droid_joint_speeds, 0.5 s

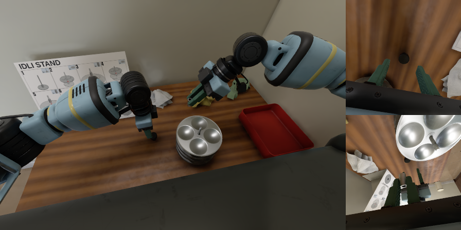R joints 100 55 -77 115 102 -64 -29, 452 -139 225, 6 59 -81, -100 8 -1, 14. L joints 89 17 -78 99 71 -97 -12, 444 26 106, 0 -2 -100, 100 0 0, 58. Torso joints 457. Base. Camera 155 -14 564, 58 -12 -80, -20 -98 0

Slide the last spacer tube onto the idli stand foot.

[-0.11, 0.22, 0.02, 0.33, 0.17, -0.07, -0.39, 1.00, -0.02, -0.08, -0.05, -0.09, -0.06, 0.02, 0.00, 0.47, -0.001, 0.000, 0.000, 0.000]
